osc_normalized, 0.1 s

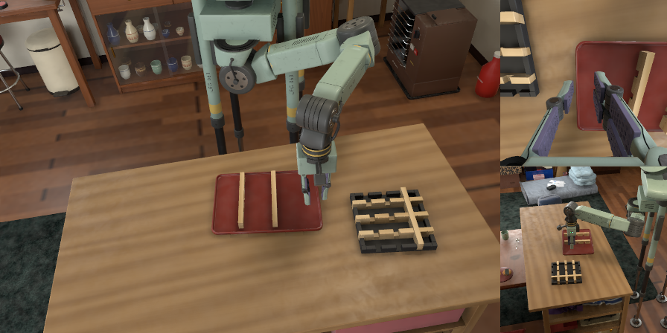R 625 252 76, 0 1 -100, 17 -99 -1, 28. Base. Camera 1330 286 906, -67 -18 -72, -17 98 -8

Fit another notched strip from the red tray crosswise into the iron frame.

[0.000, -0.161, -0.006, 0.005, -0.006, -0.007, 0.53, 0.000, 0.000, 0.000]
